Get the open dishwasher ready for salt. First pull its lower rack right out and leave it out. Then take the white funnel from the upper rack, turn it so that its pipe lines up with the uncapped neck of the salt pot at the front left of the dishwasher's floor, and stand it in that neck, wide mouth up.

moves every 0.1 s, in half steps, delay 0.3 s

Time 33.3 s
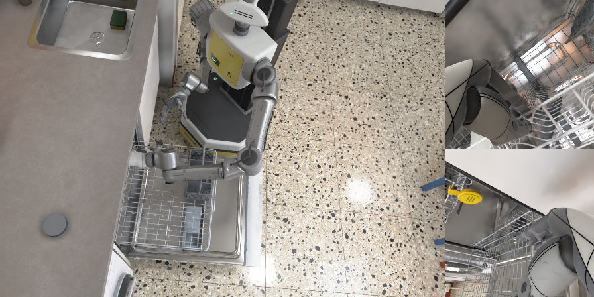C564 R492887468514510402409540491104t509490633i525612635m506613635r489613631e534899597 L436848388433574495574567506001t517458634i525442636m507440637r489434632e573814385

L592498496t504467481i495524488m499514493r500506498e589510500
L589498496t504467481r500504499e590514505
L587494497t504468481r500504499
L583492497t503469482i496522489m499507496r500504499
L568492497t504469482m499508496
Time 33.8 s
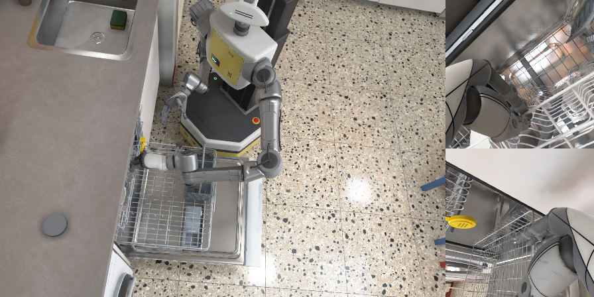C564 R492887468514510402409540491104t509490633i525612635m506613635r489613631e534899598 L458848387433574494574567506000t518452633i524445635m506444635r489436630e595813383

L550492500t504469482r500505498
L529492500t504469482
Lt504468482i495524488
Lt504468482
Lt504468481
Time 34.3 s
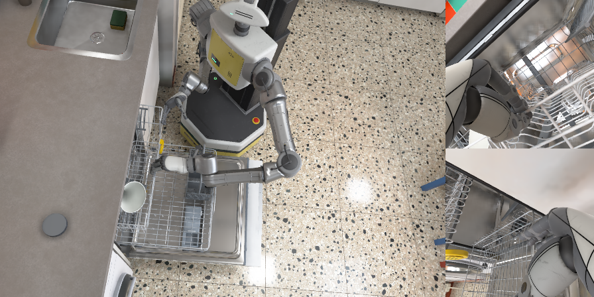C564 R492886468514510402409540491104t509490633i525612635m506613635r489613631e534900597 L477849386433574495574567506000t519451632i525444636m506446634r489437631e615819387

L501492502t504468481
Lt504468481
Lt504468481
Lt504468481
Lt502483492i497512495m500504498r500502499
